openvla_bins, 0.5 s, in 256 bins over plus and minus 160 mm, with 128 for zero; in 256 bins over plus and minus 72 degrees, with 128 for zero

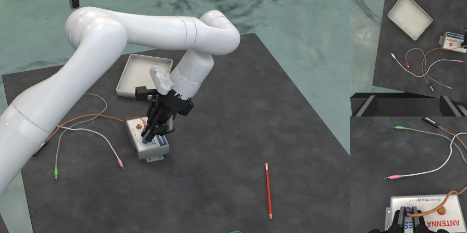R -62 37 1435, -51 72 47, -28 -65 70, 10. L -257 -289 1384, -4 74 67, 51 59 -63, 85. Camera 1903, 4 -74 -67

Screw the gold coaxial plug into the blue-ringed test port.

129 130 126 127 150 148 14 128 128 128 128 128 128 255
